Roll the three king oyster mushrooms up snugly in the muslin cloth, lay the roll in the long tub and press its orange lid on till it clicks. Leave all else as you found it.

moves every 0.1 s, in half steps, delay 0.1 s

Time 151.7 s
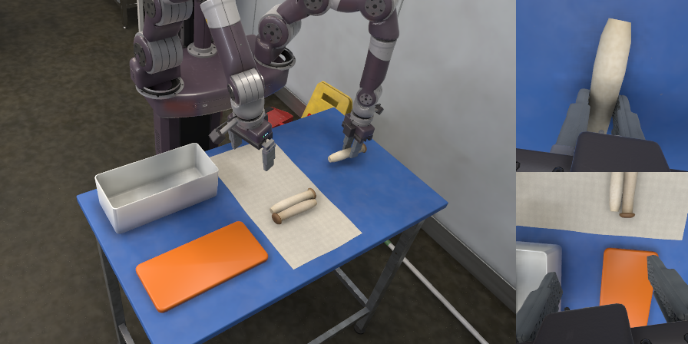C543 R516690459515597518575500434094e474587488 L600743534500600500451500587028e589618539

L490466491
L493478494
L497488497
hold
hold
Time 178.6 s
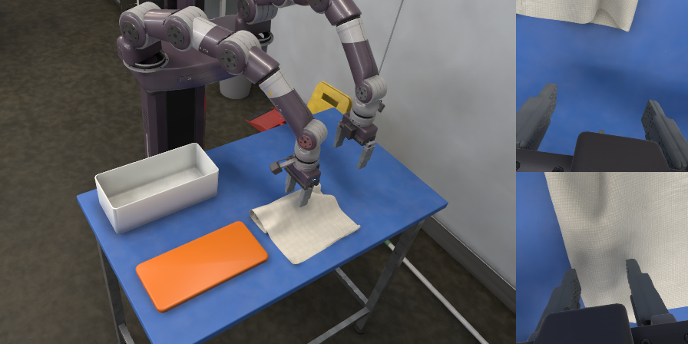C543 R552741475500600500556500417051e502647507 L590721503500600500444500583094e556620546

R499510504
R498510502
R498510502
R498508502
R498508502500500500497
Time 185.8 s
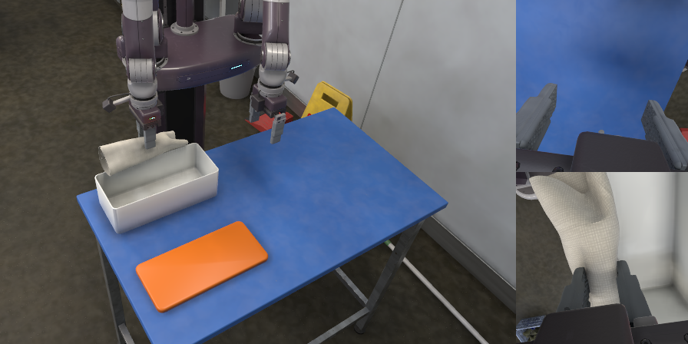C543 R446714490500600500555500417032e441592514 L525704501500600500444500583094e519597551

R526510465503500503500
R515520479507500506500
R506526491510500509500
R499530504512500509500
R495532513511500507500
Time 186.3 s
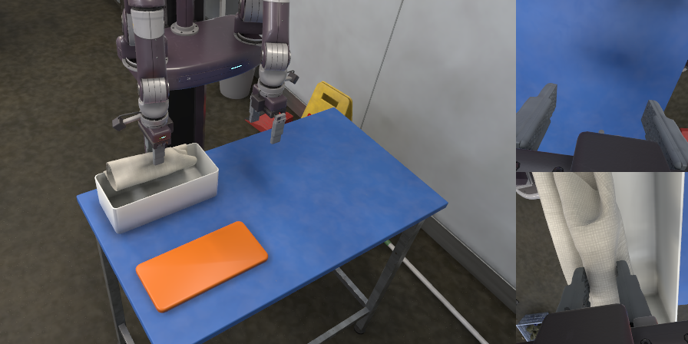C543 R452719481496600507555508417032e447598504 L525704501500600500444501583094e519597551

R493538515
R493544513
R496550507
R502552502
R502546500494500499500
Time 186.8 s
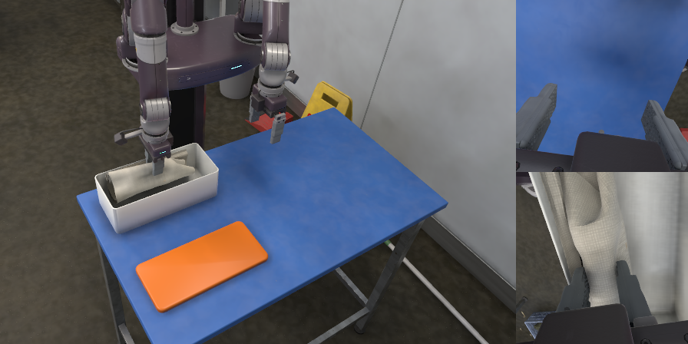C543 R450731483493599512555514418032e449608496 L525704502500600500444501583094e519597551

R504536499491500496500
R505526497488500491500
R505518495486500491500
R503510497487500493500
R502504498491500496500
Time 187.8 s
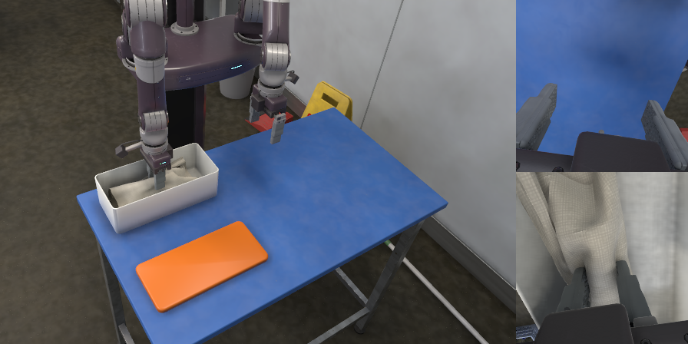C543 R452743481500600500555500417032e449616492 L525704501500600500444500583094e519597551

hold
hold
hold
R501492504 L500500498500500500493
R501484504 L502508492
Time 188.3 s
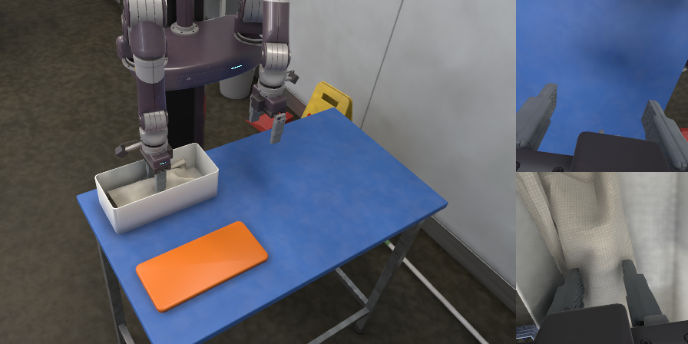C543 R452743481500600500555500417044e449616492 L525704501500600500444500583094e519597551

R502468500e497474514 L504518480
R505446495 L505530468500500500493
R510430482 L505536460
R514422464 L506540456500500500493
R513430441502500498497 L507542452
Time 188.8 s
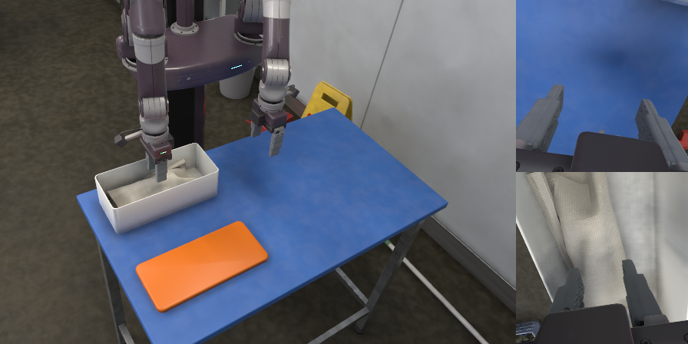C543 R453730478500600500555500417044e449607497 L526711493500600501444500583073e520604544

R509454416 L507542452498500500493
R503478396500500500497 L507542452
R498492385 L507542450498502500493
R497498380498502500497 L507542452
R497500378 L506542454498500502493
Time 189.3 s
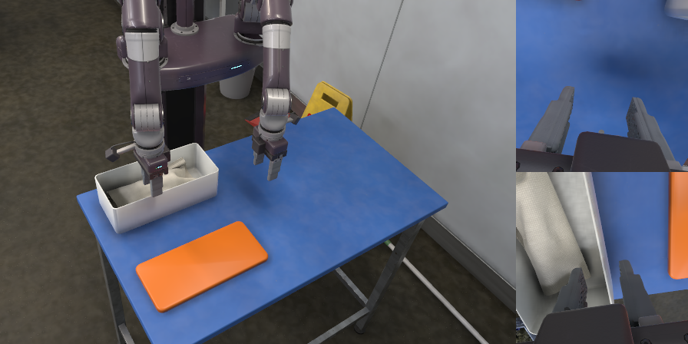C543 R454721452500600501555501417034e446606493 L528723479500600501445499583059e521619533

R495506386498500502497 L506542454
R496518401 L506542456498500500493
R496536419498500500500 L504540464
R498554438 L503536476498500500493
R498564454 L503534488
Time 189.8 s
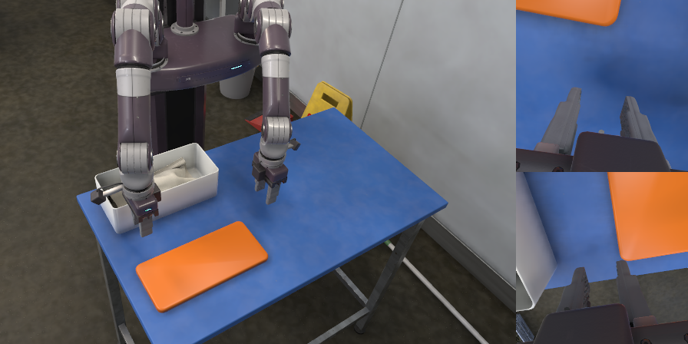C543 R452727424500600501555501417031e445624479 L529735467500600501445499583038e522637525

R499566461 L501530496498500500493
R499556469 L500524502
R499540479 L501518504
R500522490 L502508502
R500508498
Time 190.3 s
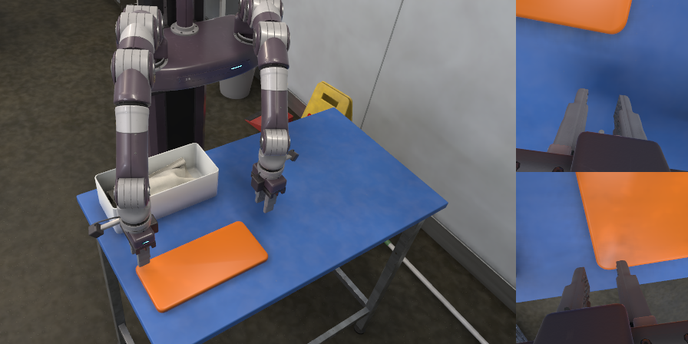C543 R452742415500600501555501417031e445643472 L529742466500600500445500583031e522644523

L499498504
hold
hold
B504498500
B514491501
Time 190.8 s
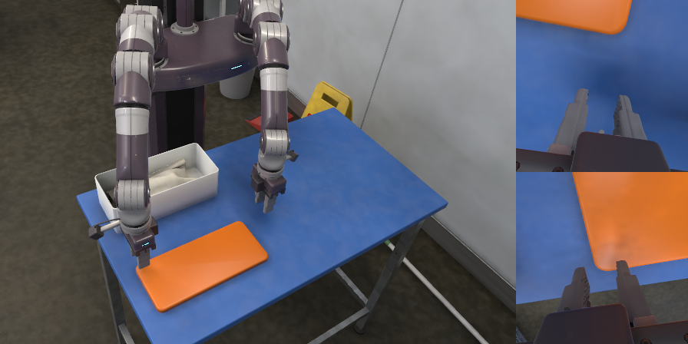C543 R452742415500600500555500417031e445645471 L529742466500600500445500583031e522645523

B527483501
B535478501
B534478501
B524484501
B510494500
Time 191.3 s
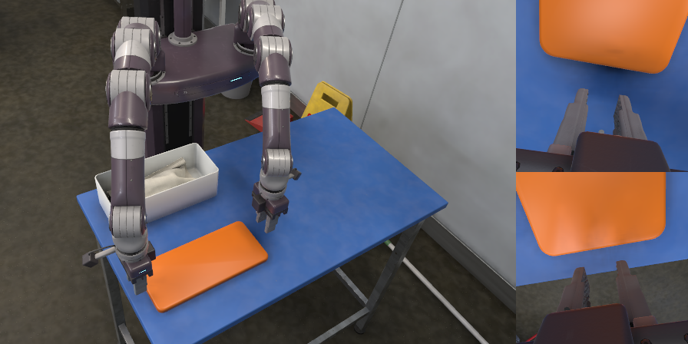C543 R453744395500600501555501417031e446645455 L530743447500600501444499583031e523645507

hold
hold
hold
hold
hold
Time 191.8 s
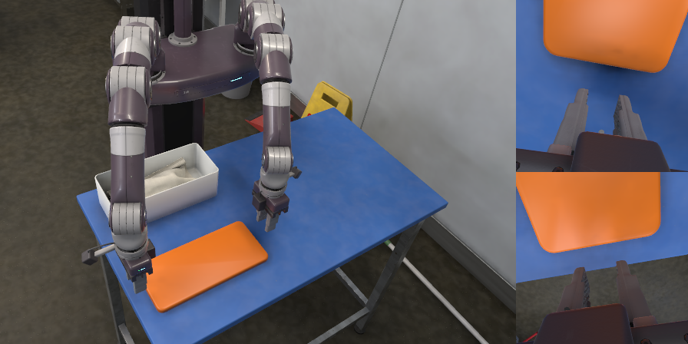C543 R453741397500600500555500417031e446644453 L530742448500600500444500583031e523644505

hold
hold
hold
hold
R502506502 L500508502
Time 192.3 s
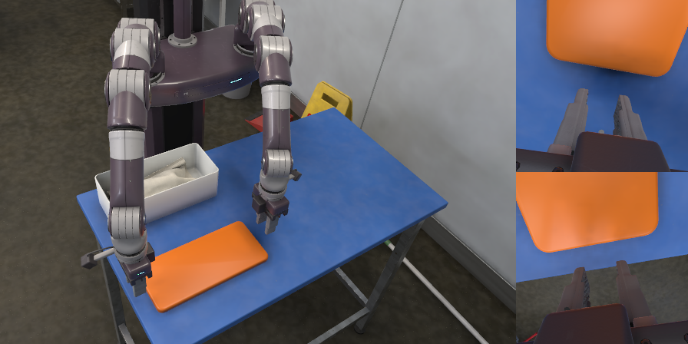C543 R453742396500600500555500417031e446645452 L530742448500600500444500583031e523645504

R501516504 L498516502
R503524507 L496526501
R504530511500498500500 L495532503
R504530509 L495530503498498500500
R503524507 L496524501
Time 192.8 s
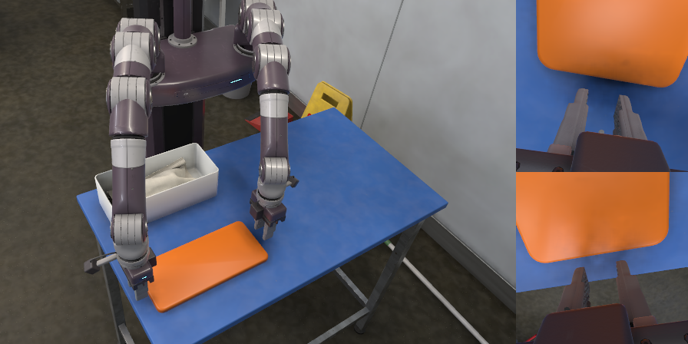C543 R454749397500600501556500417031e446648452 L529749447500600500444500583031e523650504

R503514507 L498516502
R503508505 L498510502
hold
L499500504
hold
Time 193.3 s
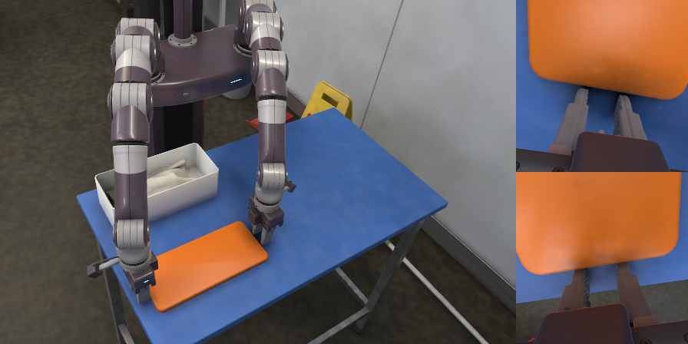C543 R454752397500600501556500417031e447652452 L528752447501600500444501583031e522654503

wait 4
R501496504
hold
hold
hold
L500498502
R503496505 L498498500
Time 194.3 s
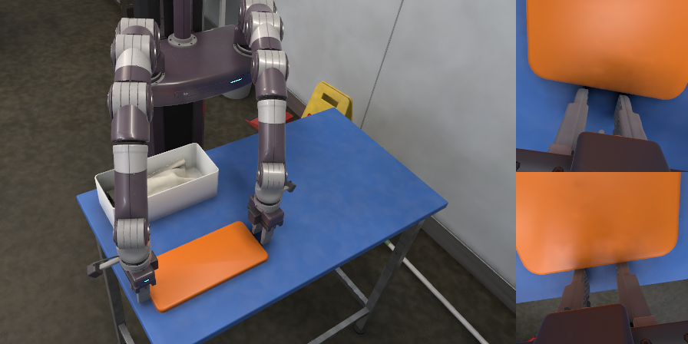C543 R454752397500600501556500417031e447652452 L528752447500600500444501583031e522654503

R505496505 L496498499
R507498506 L496498501
R506498508 L496496501
L496496499
R506498508500500500500 L494496499500500502500
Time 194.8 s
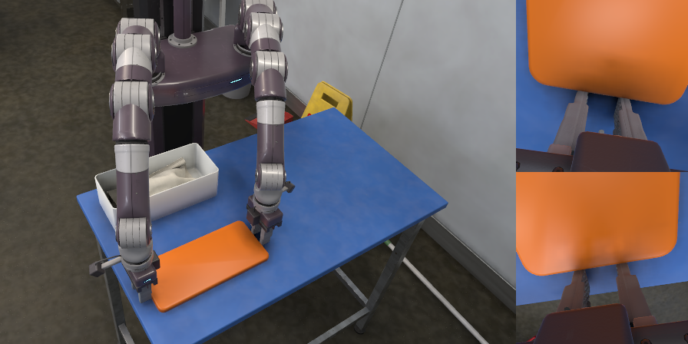C543 R455752398500600500556500417031e447651452 L527753446501600500444500583031e522654503

R506498510
R506498510
hold
hold
R506494510 L493492496
R508486512 L490484498
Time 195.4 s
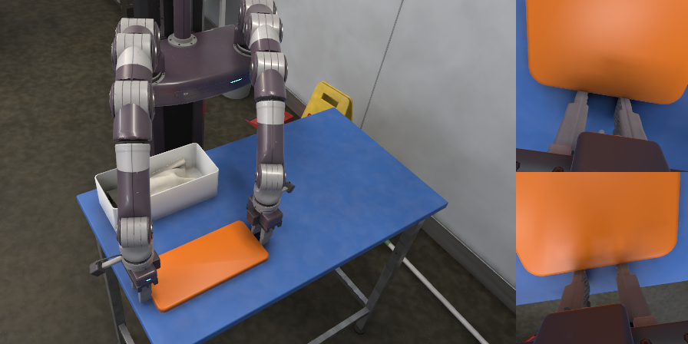C543 R455752398499600499556500417031e448651452 L527753447501600501444500583031e522655503

R507474514 L490470498
R506460518 L487454501
R501446525 L482442508
R494438534 L476434517
R488432544 L469426526
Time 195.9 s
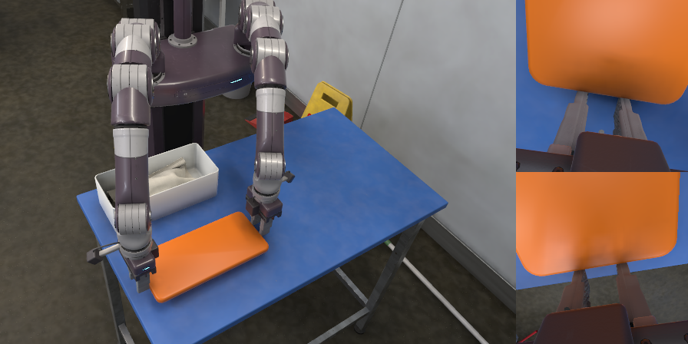C543 R454742400499600499556500417031e447642454 L526743449501600501444500583031e521646504

R481428555 L463422537
R476428560 L458422542
R473430564 L455424545
R470442567 L454436549
R466460576 L448454556
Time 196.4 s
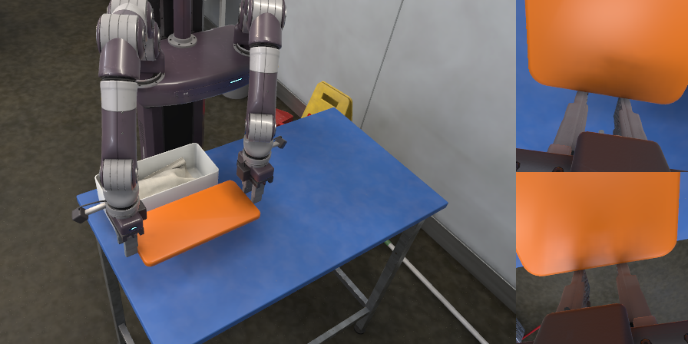C543 R446723412499600498556499417031e443619462 L518724461501600501444500583031e516623512

R461476581 L445472563
R458488587505502497500 L439484568497502503500
R457496591 L439490570
R457498591 L439492570
R457502589 L442496567
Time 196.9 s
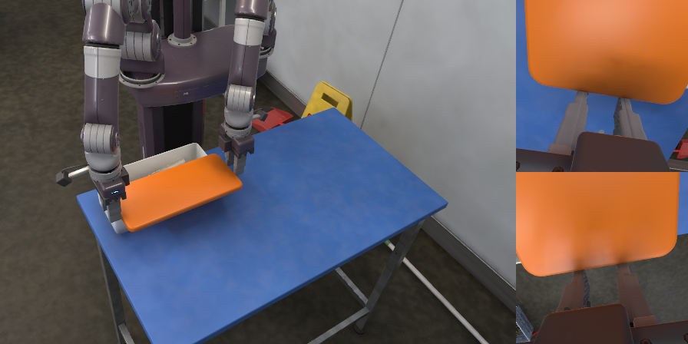C543 R433719431499600498556499417031e435606473 L505720480502600501444500583031e509609522

R461504581 L445500561
R467508574 L451502552497502503500
R472510568 L457504546
R481510555 L464504533
R488508542 L473504520
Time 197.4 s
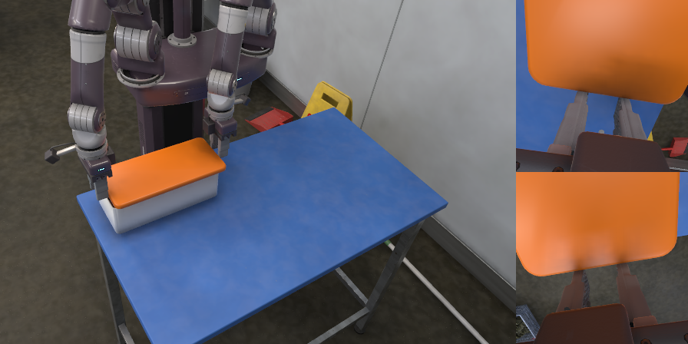C543 R421720448499600498556499417031e428601481 L494721497502600501444500583031e502604530

R497506532 L480500508
hold
L491496494
hold
hold
R509502514505502497500 L490496491497502503500
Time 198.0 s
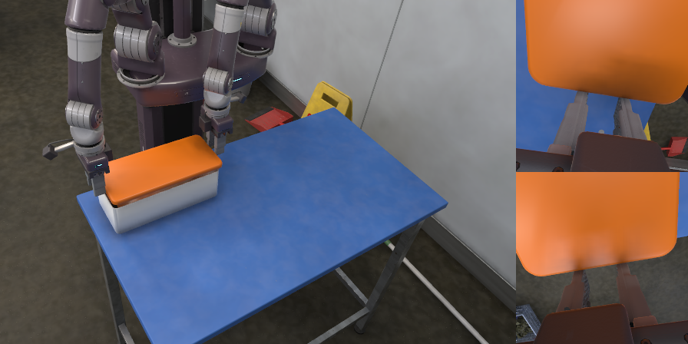C543 R419721451499600498556499417031e426601482 L492722500501600501444500583031e500603531

hold
R509506514506502499500 L490500490499502506500
R509508514508502500500 L491502488
R509510514510502500500 L491504488501502506500
R509510514510502500500 L491506488500502508500
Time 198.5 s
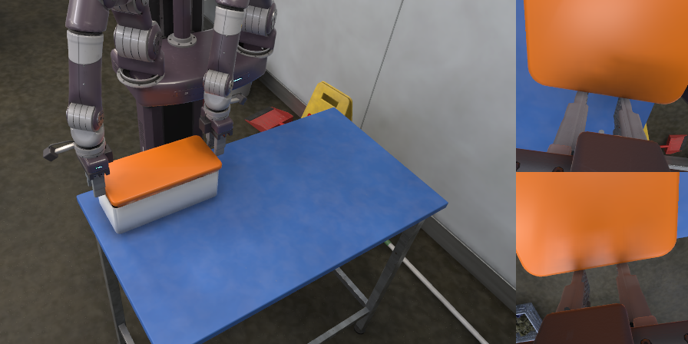C543 R419722451497600500556501417032e427602481 L491723500501600504444497583031e500605530

R509508514508502500500 L490508490498502508500
R509506514506502499500 L488506489499502506500
R505506513507502497500 L486504489
R504506511 L485498486
R504506511505502497500 L485494486
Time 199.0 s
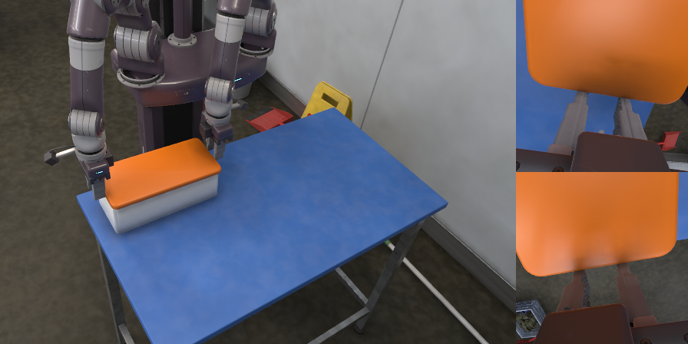C543 R419724451495600503555506417032e427604479 L491727499498600507445493583031e500608527

R507506514
R509508516
R508508518 L490496491
R506506520 L487496495
R505504522 L486494497
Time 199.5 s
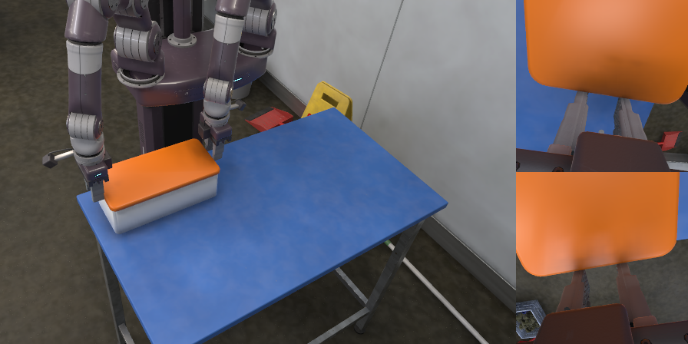C543 R418726451495600504555506417032e427605478 L490727499498600508445493583031e500608527

R505504522501502494500 L486496497493502503500
R506504520499502494500 L487498495490502500500
R508506518497502493500 L490500491488502499500
R511508517497502493500 L492502492488502499500
R511508515499502494500 L490502490
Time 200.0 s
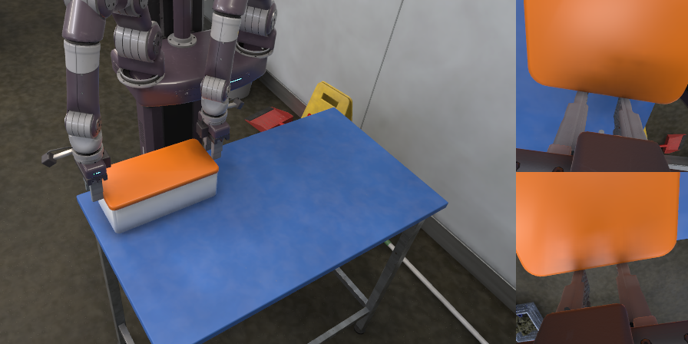C543 R417727452497600500555502417032e425605478 L490727500500600504445497583031e498607528

R509508514 L490502490
R509508514 L490502490
R511510515 L490504490
R511510515 L490506490
R511512515 L490508490495502503500
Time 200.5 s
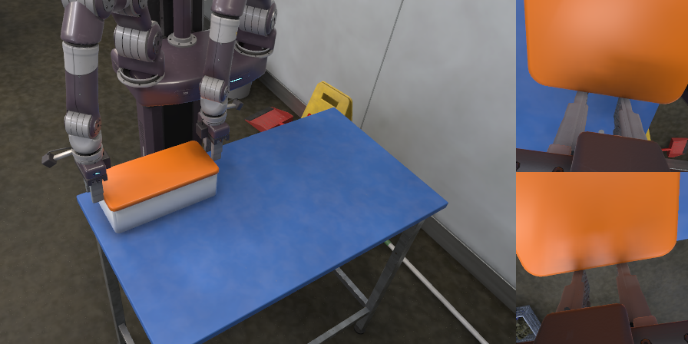C543 R417728452498600498555499417032e424606478 L490729500501600502445499583031e497608527

hold
hold
hold
R508510512 L494504490
R502508509 L497502493
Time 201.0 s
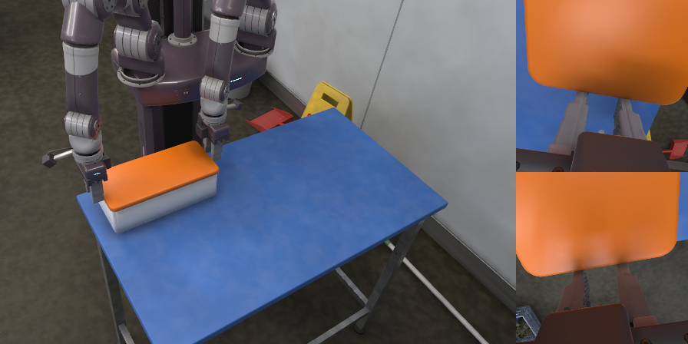C543 R417728452498600498555499417032e424606478 L490729500502600501444500583031e497608527

R495502505 L504496499
R488488497503502497540 L513486507498500502540
R484460490500500498540 L519462517500500502540
R482434490500500500540 L520436519500502502540
R483414492500500500527 L520416519500500500524
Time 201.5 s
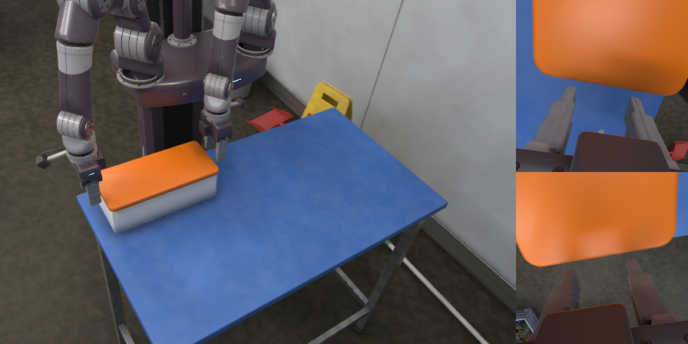C543 R415726451500600500555500417067e422605479 L492725500500600500445500583070e500605530

R485408493 L519408515
R487428493 L512426511
R491454496 L507452506
R497478497 L503476503
hold
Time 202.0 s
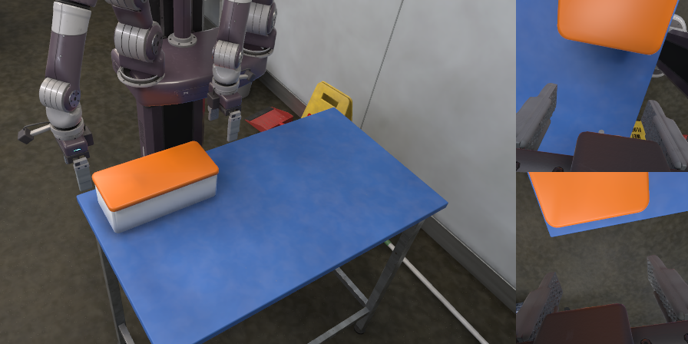C543 R411706449500600500555500417094e424594489 L496706504500600499445501583094e505592543

R502498502
hold
hold
L502498502
hold
